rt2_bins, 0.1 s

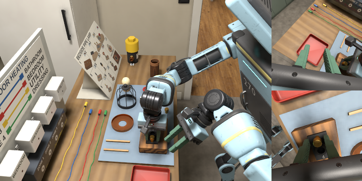R 533 11 83, 0 0 -100, 95 -32 0, 35. L 506 178 240, 71 6 -71, 8 -100 0, 35. Base. Camera 680 700 927, -10 -76 -64, -99 16 -4

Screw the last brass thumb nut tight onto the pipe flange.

0 128 128 128 129 130 130 173 128 128 128 128 128 128 174 128 128 128
